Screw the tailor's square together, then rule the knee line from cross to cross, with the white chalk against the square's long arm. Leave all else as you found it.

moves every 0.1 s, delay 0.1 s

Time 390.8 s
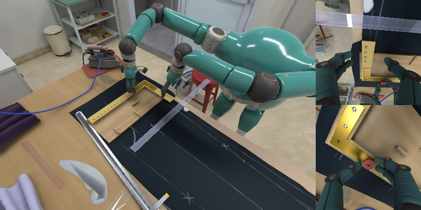C549 R464662420500600500518500402030t500476645i512523647m488523646e496594487 L512653406483598514435500424074t500546645i512455647m488455647e579599350

R499500500500443501500 L500502499
R500500500501443501500 L500500499
R500500499501443501500
R500500499500442500500
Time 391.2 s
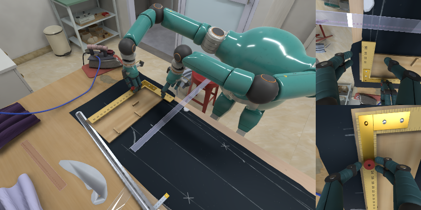C549 R464663420500600500586500449030t500476645i512523647m488523646e496594487 L512654406483597515435501424074t500546645i512455647m488455647e579599349

R500500499500442500500
R500500499500443501500e501496499
R500500499500443501500
R500499499500443501500
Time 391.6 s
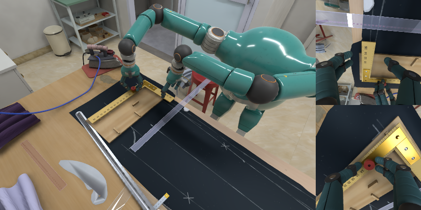C549 R464663419500600500595500532030t500476645i512523647m488523646e496594487 L512654406483597515435501424074t500546645i512455647m488455647e579599349

R501501500501447501500
R501501500500466500500
R500500500
R499500500500498500500
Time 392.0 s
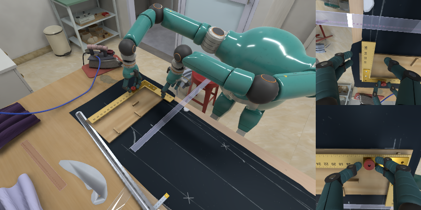C549 R464663419500600500559500581030t500476645i512523647m488523646e496594487 L512654406483597515435501424074t500546645i512455647m488455647e579599349

R500500500
Rt500503500i500496500m500497500
Ri500495500m500496500 L500502500
R501500501t500504500 L501505500
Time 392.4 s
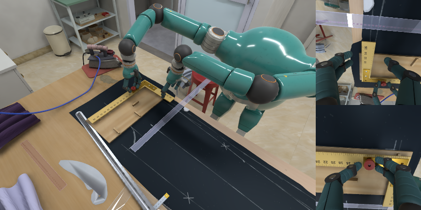C549 R464663419500600500558500581028t500477645i512522647m488522646e496594486 L512654406483597515435501424074t500546645i512455647m488455647e579599349

Rt500504501i500495500m500496501 L502509500
R500500501500501500500m500496500 L502511499499500501500
R499500500500508500500t500499500i500499500m500500501 L501513499
R500500500500518500500t500504498i500496499m500497499 L501514500
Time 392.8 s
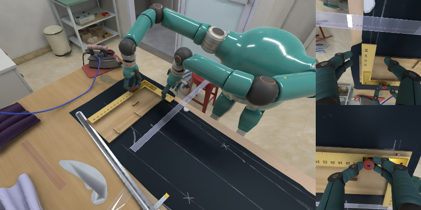C549 R465663420500600500560500580020t500481646i512517647m488518647e496594487 L513658406482597514435499424074t500546645i512455647m488455647e579601348

R500500500500534500500t500507497i500495498m500496498 L501513500
R500500500500549500500t500505498i500496498m500497498 L500510500
R499500501500555500500t500506498i500495498m500497499 L500509500
R499500501500557499500t500507498i500494498m500496499 L500508500
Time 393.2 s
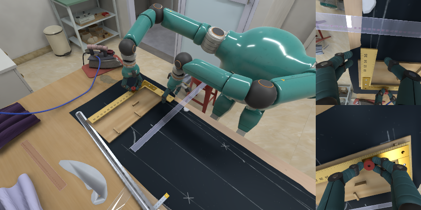C549 R464663420499600500594500535018t500482645i512517646m488517646e496594487 L513663406482597514435499424074t500546645i512455647m488455647e579604348

R500499501500557499500t500508498i500493498m500495499 L500506500
R500499500500558500500i500492498m500494499 L500504500
R500500500499557500500t500509497i500491497m500493498 L500502500
R501500501499558500500t500510496i500490497m500492497e502496501
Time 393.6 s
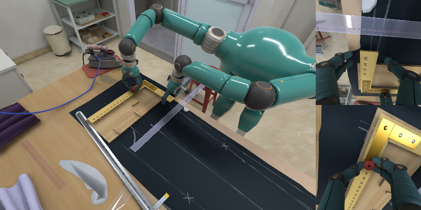C549 R464663420500600501588501452017t500483645i512516646m488516646e496595487 L513665406483597514435499424074t500546645i512455647m488455647e579605348

R501500501500557499500t500511496
R501500500500557499500
R501500501500557500500
R500499500500557500500
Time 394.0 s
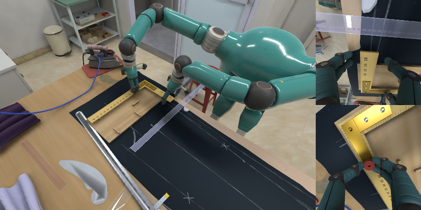C549 R465663420500600501521501402016t500483645i512516646m488516646e496594487 L513666406483597514435499424074t500546645i512455647m488455647e579605348

R501500500499557500500
R501500500499557500500
R501500500499557499500
R501500500500558499500
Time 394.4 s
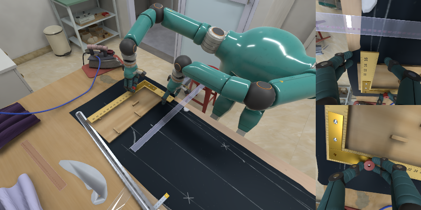C549 R465663420499600500440500420016t500483645i512516646m488516646e496594488 L513665406483597514435499424074t500546645i512455647m488455647e579605348

R500500499500558500500t500509496i500491497m500494498
R500500499500557500500
R501500499499557500500
R501500499499557500500e501496499
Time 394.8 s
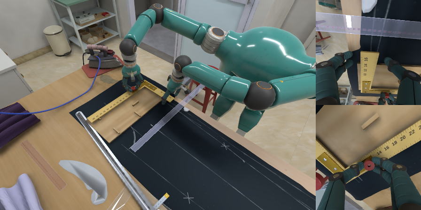C549 R465663420500600500400500493016t500483645i512516646m488516646e496594487 L513665406482597514435499424074t500546645i512455647m488455647e579605348

R500500499500557499500t500511496m500493497
R500499499500558499500
R500500500500558500500
R499500500499557500500
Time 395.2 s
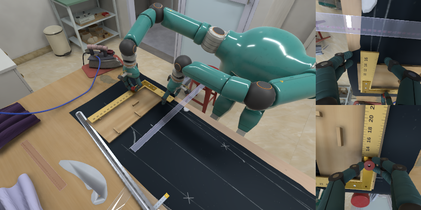C549 R465663420500600501430499571016t500483645i512516646m488516646e496593487 L513665406483597514435499424074t500546645i512455647m488455647e579605348

R499500500499557500500
R499500499500553500500
R500500500500534499500
Rt500508497m500494498
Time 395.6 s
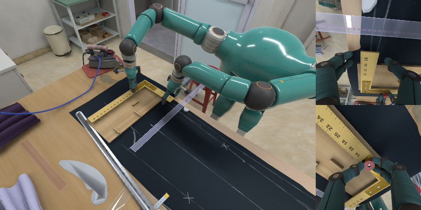C549 R465663420500600501501499600016t500483645i512516646m488516646e496594487 L513665406483597514435499424074t500546645i512455647m488455647e579605348

R500500500500502500500t500506498i500493498m500496499
hold
hold
Rt500505498i500495498m500497499 Lt500496500i500504500m500504500
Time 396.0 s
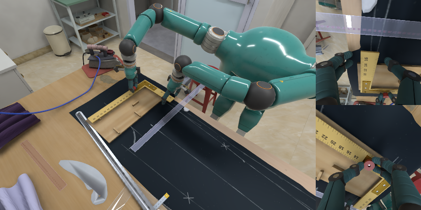C549 R465663420500600501505499600017t500483645i512516647m488516646e496594487 L513665406482597514435499424074t500546645i512455647m488455647e579605348

Rt500502499i500498499m500499499 Lt500488500i500512500m500512500
Rt500499500i500501500m500501500 Lt500488500
Rt500498500i500502500m500502500 Lt500488500i500512500m500512500
Rt500497500i500503500m500503500 Lt500488500i500512500m500512500
Rt500496500i500504500m500504500 Lt500497500i500503500m500503500
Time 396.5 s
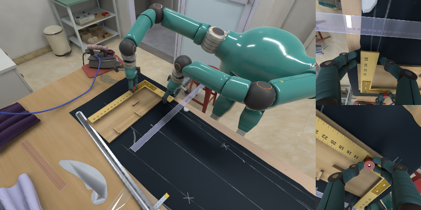C549 R465663420500600500505500600020t500481645i512518647m488518646e496594487 L513665406482597514435499424047t500533646i512468647m488468647e579605348

Ri500504500m500504500 Lt500493499i500506499m500506499
Ri500504500m500502500 Lt500488497i500510498m500510498
R500500500500499500500t500498500m500502500 Lt500486496i500512497m500512497
R500500500500492500500 Lt500487496
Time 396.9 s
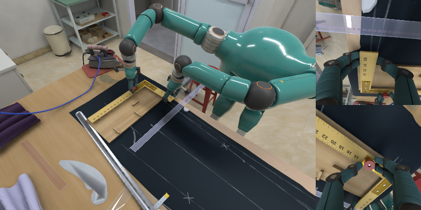C549 R465663420500600500505500600028t500477645i512523647m488522646e496594487 L513665406483597514435499424035t500527645i512474646m488474646e579605348

R500500500500483500500m500501501 Lt500487496
R501500500500466500500
R501500501500451501500
R500500501500444501500
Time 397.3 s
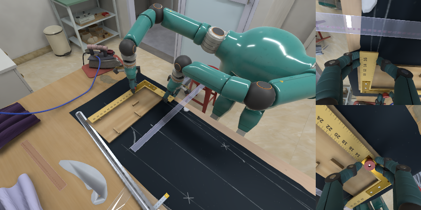C549 R465663420500600500468500595030t500476645i512524647m488523647e496594487 L513665406483597514435499424035t500526645i512475646m488474646e579605348

R500499500500443500500e501497500
R501500501501443500500
R500499500500443501500
R500500501501443500500
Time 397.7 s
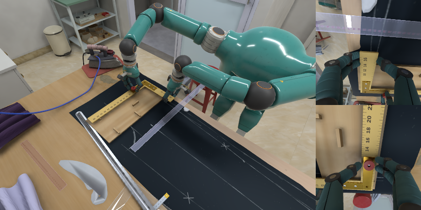C549 R465663420500600500408500538030t500476645i512524647m488523647e496594487 L513665406482597514435499424035t500526645i512475646m488474646e579605348

R500500501501442500500
R500500501500443500500
R500500501500443500500
R499500500500443501500
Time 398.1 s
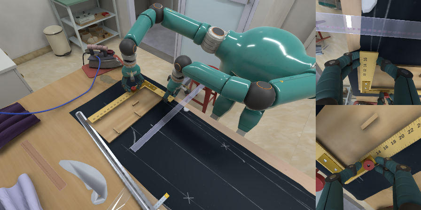C549 R465663420500600500411500455030t500476645i512524647m488523647e496594487 L513665406483597514435499424035t500526645i512475646m488474646e579605348

R499500500500442501500
R499500500500442500500
R499500501501443500500e501497499
R499500500501443501500
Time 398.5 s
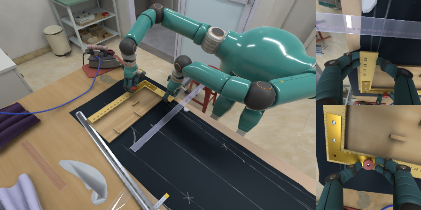C549 R465663420500600500476500403030t500476645i512524647m488523647e496594487 L513665406482597514435499424035t500526645i512475646m488474646e579605348

R499499499500443501500
R500501500501443500500
R500500499500443500500
R500500499500443500500
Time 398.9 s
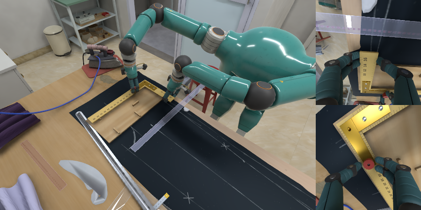C549 R464663420500600500558501418030t500476645i512524647m488523647e496594487 L513665406482597514435499424035t500526645i512475646m488474646e579605348

R499499500500443501500
R500500499501442501500
R500500499501442501500
R500500499500443500500
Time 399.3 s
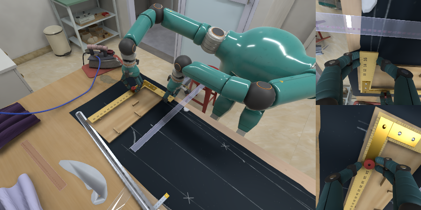C549 R464663420499600500599501490030t500476645i512524647m488523647e496594487 L513665406482597514435499424035t500526645i512475646m488474646e579605348

R500500500500443500500e501496499
R501500500501443500500
R501499499500446501500
R500501500500466500500
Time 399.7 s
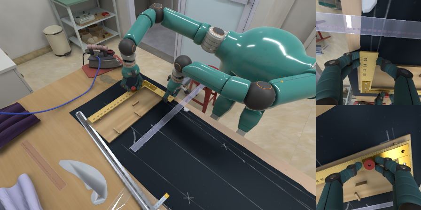C549 R465663420500600500573500568030t500476645i512524647m488523647e496594487 L513665406482597514435499424035t500526645i512475646m488474646e579605348

R500500500500488500500
R500500500
hold
hold
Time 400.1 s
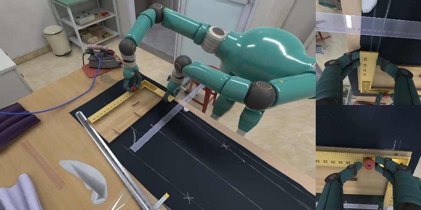C549 R465663420500600500558500581030t500476645i512524647m488523647e496594487 L513665406483597514435499424035t500526645i512475646m488474646e579605348

hold
R500500501t500504501i500495500m500494500
hold
Rt500504501i500495500m500494500
R500500500500501500500t500503500i500498500m500499500
R500500500500508500500t500505498i500497499m500496499
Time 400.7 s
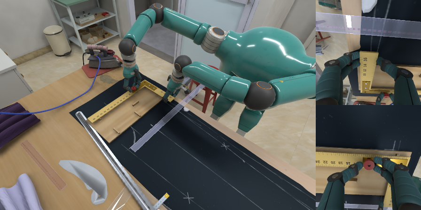C549 R465663420500600500558500581021t500480646i512519647m488518647e496594487 L513665406482597514435499424035t500526645i512475646m488474646e579605348

R500500500500517500500t500508497i500494498m500493498
R500500501500534500500t500509496i500492497m500491497
R500500501499549500500t500507498i500494499m500493498
R500500501499556500500t500508498i500494499
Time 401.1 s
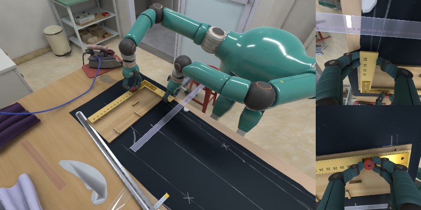C549 R465663420500600500584500554016t500483645i512516646m488516646e496594487 L513666406483597514435499424035t500526645i512475646m488474646e579605348

R500499500500557499500t500509497i500494498m500492497
R500499500500557499500t500510496
R500500500499557500500i500493497
R500500501499557500500i500493498
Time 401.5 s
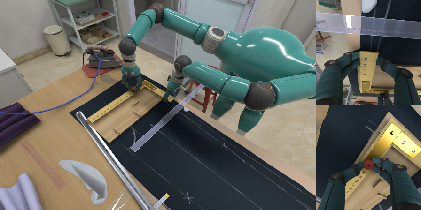C549 R464663420500600500596500472016t500483645i512516646m488515646e496594488 L513666406483597514435499424035t500526645i512475646m488474646e579605348

R500500501500557499500t500509497
R500500501500558499500i500494498
R501500501500557499500
R501499501499557500500m500493498e502495500
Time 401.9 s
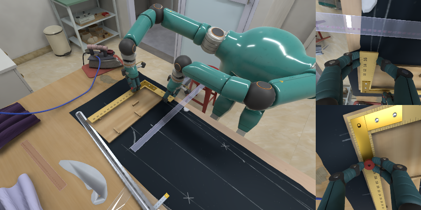C549 R465663421500600500542500409016t500483645i512516646m488515646e496595488 L513666406482597514435499424035t500526645i512475646m488474646e579605348

R501499500500557500500t500508497
R501500500500558500500
R501501501500558499500
R500499500499557499500t500507498i500495499
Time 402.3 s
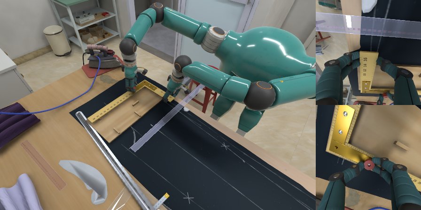C549 R465663421499600500459500409016t500483645i512516646m488516647e496593488 L513665406482597514435499424035t500526645i512475646m488474646e579605348

R500500500499557500500
R500500499500557500500m500494498
R501500499500558499500
R500500499499557499500t500506498i500496499m500495499
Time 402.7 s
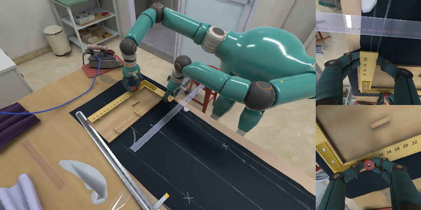C549 R465663421500600500404500471016t500483645i512516647m488515647e496594488 L513665406482597514435499424035t500526645i512475646m488474646e579605348

R500500499499558500500t500505498i500497499m500496499
R500500500500558500500
R500500500500557499500t500504499
R500500499500557499500i500498499m500496499
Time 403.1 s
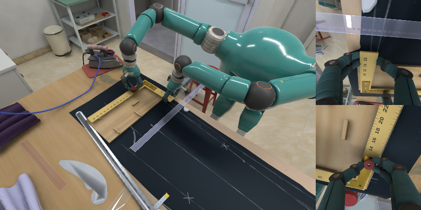C549 R465663420500600500416500554016t500483645i512516647m488516647e496594488 L513666406483597514435499424035t500526645i512475646m488474646e579605348

R500501499500557500500
R499500499500557500500m500497499e501497499
R499500500499553500500t500503499
R500500500499534500500
